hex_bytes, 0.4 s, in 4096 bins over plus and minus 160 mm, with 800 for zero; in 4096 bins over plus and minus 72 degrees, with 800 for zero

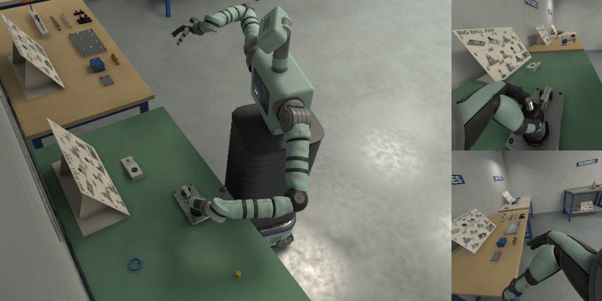R -157 1088 1697, -72 62 -32, -31 13 94, 81, tips 13 -10 103, 18 89 104, 3 90 105. L -12 1334 925, 9 82 56, 98 2 -18, 32, tips 14 -15 104, 21 -58 106, 5 -61 105. Base. Camera 2235, 6 74 67, 100 -8 0

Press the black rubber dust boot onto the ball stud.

8047F980080080080000080080080080080080080080080084E7F978A800800800CA280C84D8227FD7D88058027EA80F800800800
